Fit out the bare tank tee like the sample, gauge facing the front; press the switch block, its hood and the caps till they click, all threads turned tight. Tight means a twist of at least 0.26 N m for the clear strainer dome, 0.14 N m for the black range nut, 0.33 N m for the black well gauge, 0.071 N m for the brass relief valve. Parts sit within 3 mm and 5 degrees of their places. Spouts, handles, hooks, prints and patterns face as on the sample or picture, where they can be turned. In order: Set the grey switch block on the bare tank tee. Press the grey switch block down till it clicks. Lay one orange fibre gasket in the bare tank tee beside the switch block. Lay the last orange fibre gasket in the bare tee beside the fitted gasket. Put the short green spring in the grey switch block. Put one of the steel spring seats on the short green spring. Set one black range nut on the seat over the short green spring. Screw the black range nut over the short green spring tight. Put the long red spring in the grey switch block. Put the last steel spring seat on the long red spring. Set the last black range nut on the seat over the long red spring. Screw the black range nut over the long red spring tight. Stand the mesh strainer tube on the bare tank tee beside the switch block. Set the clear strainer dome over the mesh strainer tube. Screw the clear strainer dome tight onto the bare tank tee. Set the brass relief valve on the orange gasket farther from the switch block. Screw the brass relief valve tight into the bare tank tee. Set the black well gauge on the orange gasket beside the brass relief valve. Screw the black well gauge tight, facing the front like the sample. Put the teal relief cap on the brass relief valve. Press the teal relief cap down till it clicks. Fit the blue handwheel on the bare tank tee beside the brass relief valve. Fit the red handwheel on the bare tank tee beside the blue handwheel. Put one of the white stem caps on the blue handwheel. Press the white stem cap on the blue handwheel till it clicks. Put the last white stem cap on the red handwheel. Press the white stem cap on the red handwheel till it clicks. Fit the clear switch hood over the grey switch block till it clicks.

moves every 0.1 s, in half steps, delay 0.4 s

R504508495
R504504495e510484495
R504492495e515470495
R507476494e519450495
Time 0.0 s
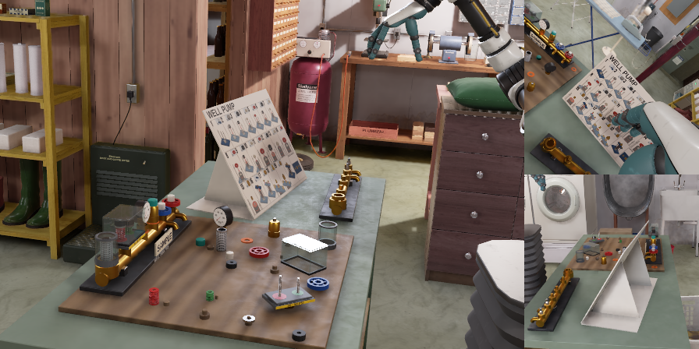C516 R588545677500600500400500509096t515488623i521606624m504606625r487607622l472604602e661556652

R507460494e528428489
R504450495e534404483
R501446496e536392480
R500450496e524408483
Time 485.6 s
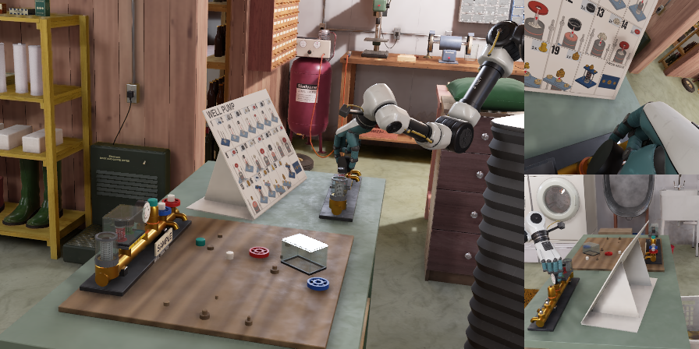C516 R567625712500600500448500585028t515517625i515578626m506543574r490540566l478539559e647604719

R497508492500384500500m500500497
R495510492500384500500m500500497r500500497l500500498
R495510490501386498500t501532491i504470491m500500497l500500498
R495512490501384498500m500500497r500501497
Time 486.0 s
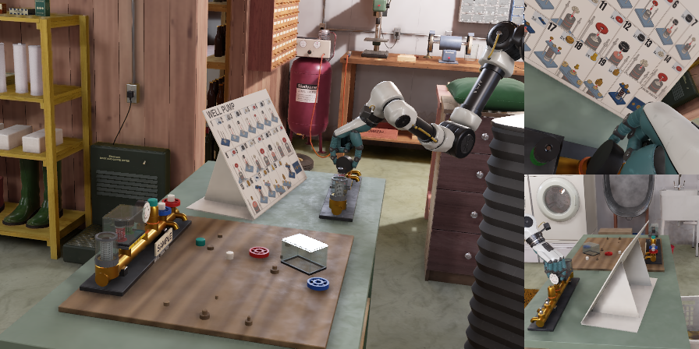C516 R567625712502600501409502542026t516518624i515575625m506543570r490540562l479539556e652610728

R497512490501384498500
R498512489501386496500m500501497r500501498l500501499
R499512491501390496500t502534490r499501498
R499512491500396496500t502533490l500501499
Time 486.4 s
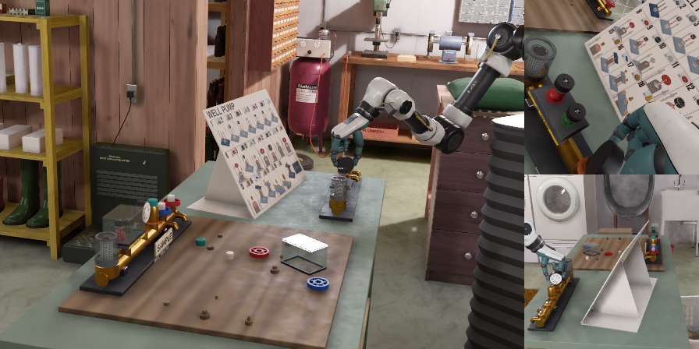C516 R567625712501600503407502464026t516518625i515574625m506543566r490540559l479540553e650611750

R500510496500400496500
R499508497501398496500m500501499r500502499l500501499
R499506497501392496500
R499506497503388497500
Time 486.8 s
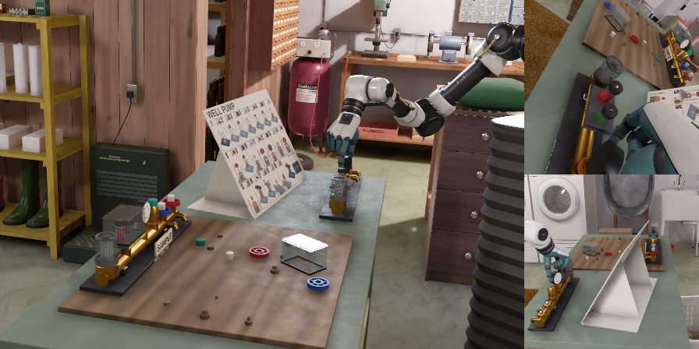C516 R567625712499600504459504409026t516518625i516574625m506544563r490542557l479541552e639600767

R499506497501412496500
R500506496503454497500
hold
R499506497503498499500
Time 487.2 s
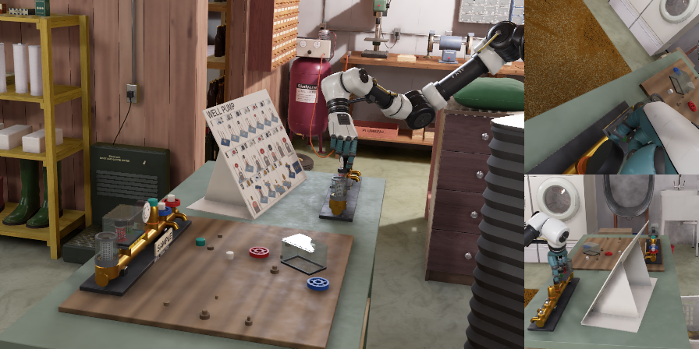C516 R567625712498600504519504402027t516518624i516575625m506545562r490543556l478542551e629594761

hold
hold
Rt502524495i502478495
Rt500507499i500493499
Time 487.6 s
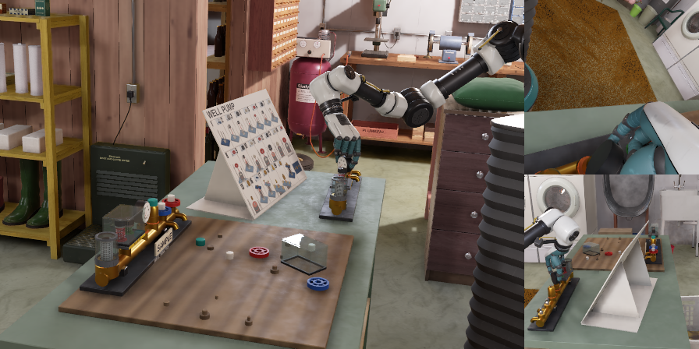C516 R567625712498600503556503417027t516518624i516575625m506545562r490543556l478542551e625590749

R499506497504506501500t500499500i500501500
R500506496504520501500t500497500i500503500
R498506495502554501500t500494500i500504500m500500501
R498508493500588500500t500493500i500506500m500499505r500500503l500499501
R500508494499602502500t499496500i499506500m500499506r500498506l500498505
R502510488499602502500t500499500i499504500m500500506r500496505l500499504
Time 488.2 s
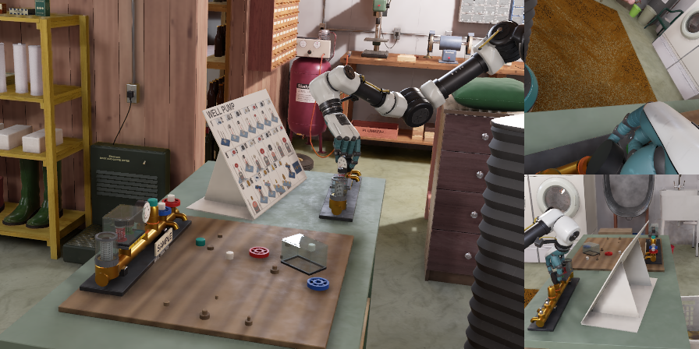C516 R567624712498600503554504416028t516517625i516577625m506545562r490543556l478542551e625590750

R499510485499600502500t500501500i499499500m500500506r500498505l501499506
R498512484497600501500i500497500m500499505r500501503
R497510486499602502500m500499504r500501503l501499504
R495510490499608504500r500500502l500500502
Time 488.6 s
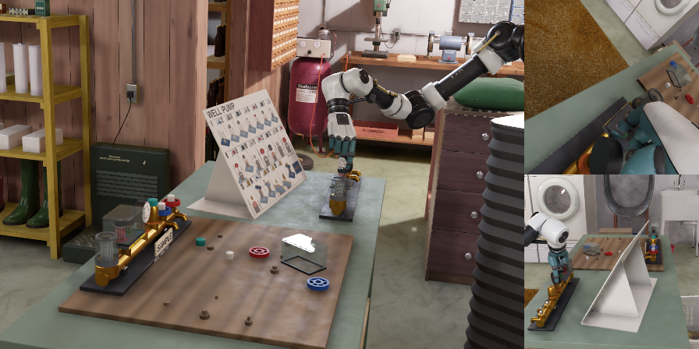C516 R566625712499600505514505401037t515512625i516582626m506545565r490543557l478541551e631594764

R495510492500612504500l500500501
R496510494501612503500r500499501
R496508494501612503500
R495510496503614503500
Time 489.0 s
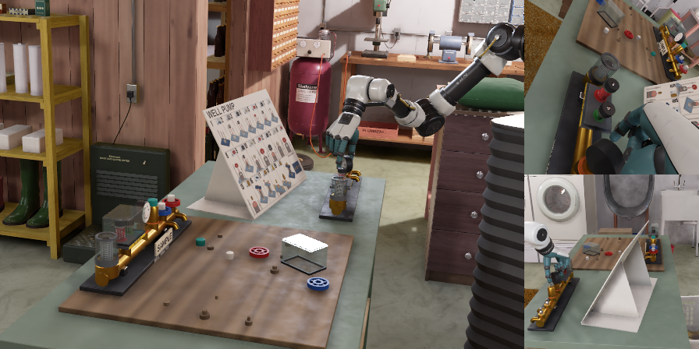C516 R567625712501600503439503421036t515512625i515582626m506544573r490541564l479539558e641602767

R496510499504612501500
R496508499502614501500
R496508500502614501500
R498508499502614501500
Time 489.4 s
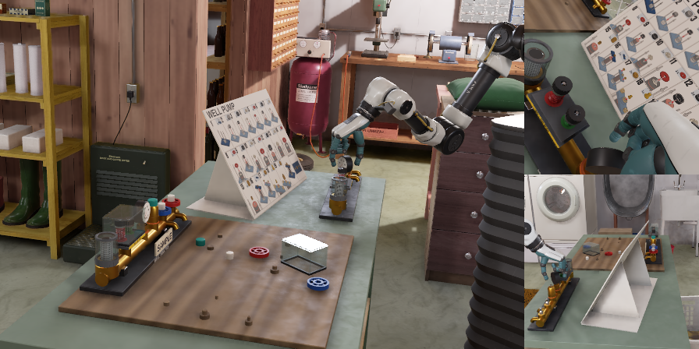C516 R567624712502600501403502477035t515512625i515582626m506543574r490540565l478539559e651612746

R498508499502586501500
R499506497502544501500
hold
hold
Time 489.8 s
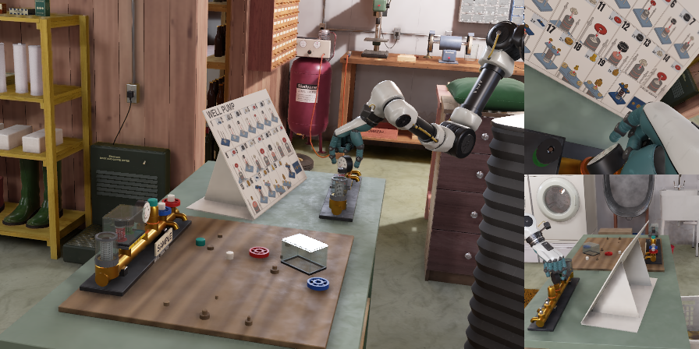C516 R567624711501600499420502561035t515512625i515582626m506543574r490540566l479539559e651609725

hold
R498506495t500505500i500495500
R497506497500502500500
R497506497i500495500
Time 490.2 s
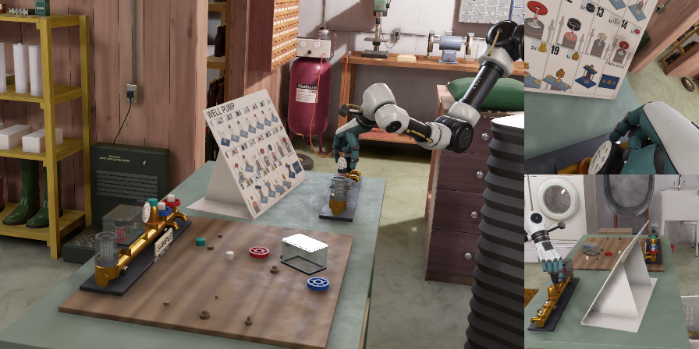C516 R567625712500600500449500586035t515512625i515582626m506543574r490540566l479539559e647604719

Rt500504500i500495500
Rt500499500i500499500
R498506495501502498500t500511498i501489498m500500499r500500499l500500499
Rt501523495i502477495m500500497r500500497l501500497
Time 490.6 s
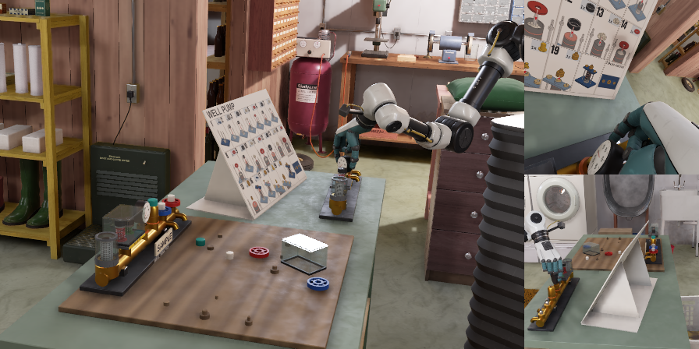C516 R567624712500600500449500586030t515515625i515578626m506543574r490540566l479539559e647604719

R498506495500502500500t503532491i504469490
Rt503530492i504470491m500500497r500500497
Rt503532491i504468490m500500497r500500497l501500498
Rm500500497l500500498
Rm500500497r500500497l500500498
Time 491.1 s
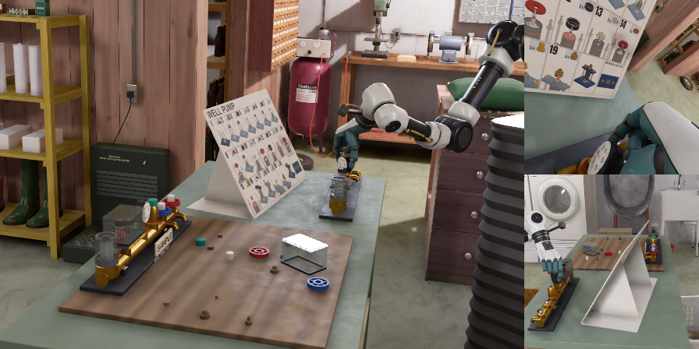C516 R567624712501600500450500587026t515518624i515575625m506544573r490540564l479539558e647604719

Rm500500497l500500498
Rm500500497r500501497l500501498
hold
R501506498m500501497l500501498
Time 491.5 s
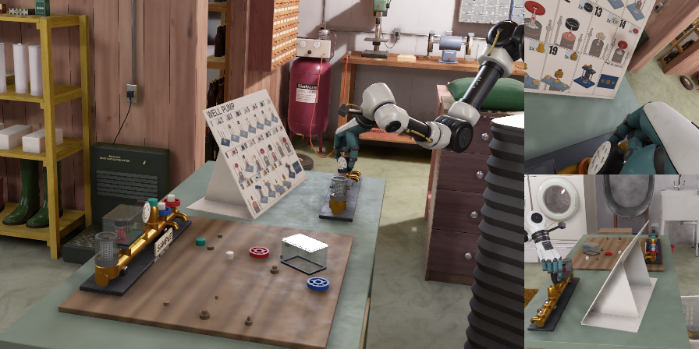C516 R567624712500600500450500587025t515519624i514575625m506544569r490540561l479539555e647604719

Rr500501499
hold
hold
R501508498501462498500r499501499l500501499
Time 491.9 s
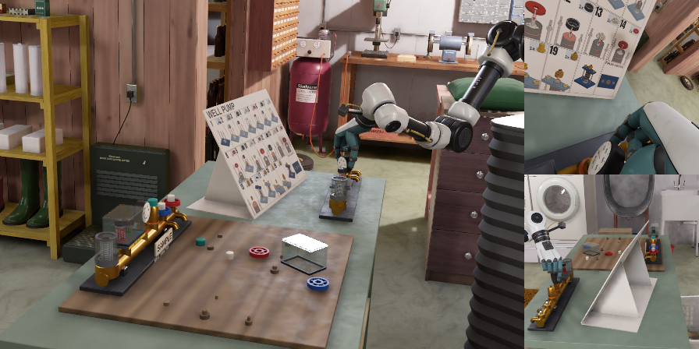C516 R567624712500600500450500587025t515519624i514574625m506544565r490541558l479540553e647604719

R499508497501424498500
R500508496501404498500
R500508496501400498500t500532490r500501499
R498510495503398499500
R497510492502398501500
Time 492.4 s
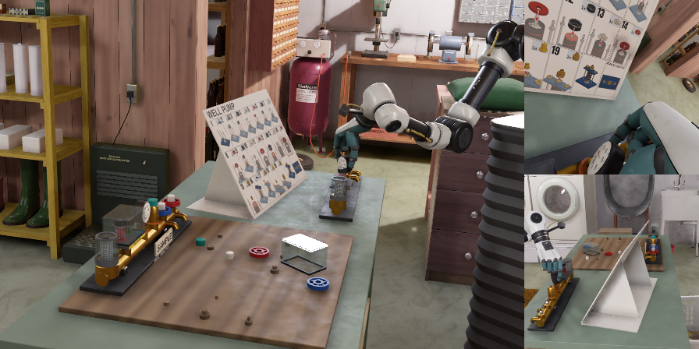C516 R567624712501600500448501586026t516518624i514574625m506545563r490542557l478541551e648605720

R497510492500400500500
R497510492500406500500
R498510493500438500500t499532491
hold
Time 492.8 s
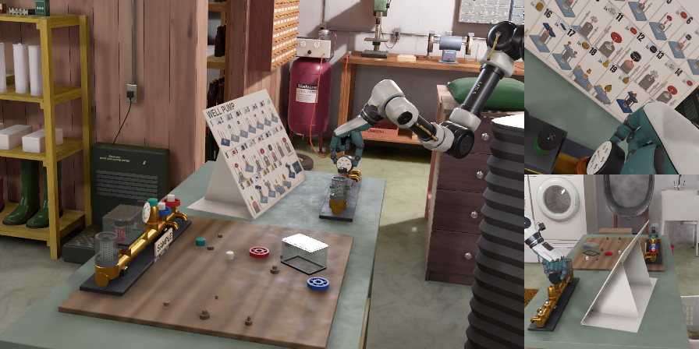C516 R567624712502600501407502536026t517518624i514574625m506545563r490543556l478542551e653611734

hold
hold
hold
hold
